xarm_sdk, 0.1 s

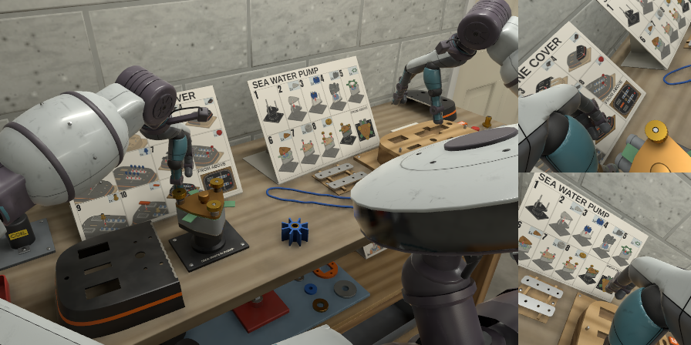R 701 -440 231, 0 0 -100, 100 0 0, 119, tips 21 -14 152, 30 130 154, 6 130 155. L 746 169 149, -7 3 -100, -93 36 8, 50, tips 22 -28 152, 34 -98 155, 9 -99 154. Camera -56 305 632, 80 -33 -51, -39 -92 -2
right.set_servo_cartesian([701.2, -439.9, 230.9, -180.0, 0.0, 90.0])
right.set_gripper_position(850)
right.move_thumb(21.3, -13.6, 151.9)
right.move_index(29.9, 129.6, 153.6)
right.move_middle(5.7, 130.2, 154.5)
left.set_servo_cartesian([746.3, 168.9, 149.4, 175.4, 0.0, -111.5])
left.set_gripper_position(355)
left.move_thumb(21.9, -28.2, 152.2)
left.move_index(33.9, -98.0, 154.8)
left.move_middle(8.5, -98.6, 154.3)

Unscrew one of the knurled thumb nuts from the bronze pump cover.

right.set_servo_cartesian([700.7, -439.4, 231.5, -180.0, 0.0, 90.0])
right.move_thumb(21.2, -13.5, 151.9)
left.set_servo_cartesian([737.0, 184.1, 149.6, 175.6, 0.1, -111.7])
left.set_gripper_position(403)
left.move_thumb(17.9, -20.7, 152.7)
left.move_index(33.2, -97.4, 154.3)
